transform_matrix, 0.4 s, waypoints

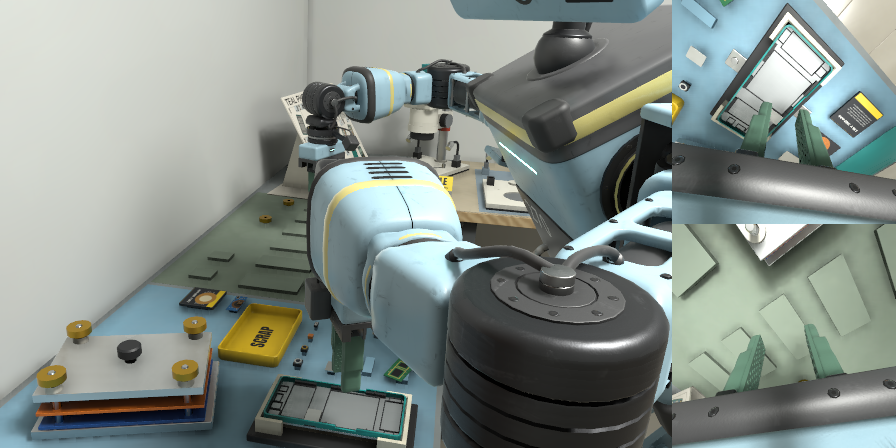R 449 -433 854, -1 1 -100, 53 85 0, 44. L 395 199 850, -1 0 -100, -29 96 0, 27. Base. Camera 409 729 1221, 1 -94 -35, -100 -2 3
right matrix: -0.850 0.527 -0.007 0.449 0.527 0.850 0.007 -0.433 0.009 0.002 -1.000 0.854; gripper: 0.044
left matrix: -0.958 -0.286 -0.006 0.395 -0.286 0.958 -0.002 0.199 0.007 0.000 -1.000 0.850; gripper: 0.027
base: 0.000 0.000 0.000

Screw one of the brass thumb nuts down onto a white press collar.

right matrix: -0.823 0.568 0.003 0.584 0.568 0.823 0.008 -0.510 0.002 0.008 -1.000 0.815
left matrix: -0.958 -0.286 -0.006 0.395 -0.286 0.958 -0.002 0.200 0.007 0.000 -1.000 0.850
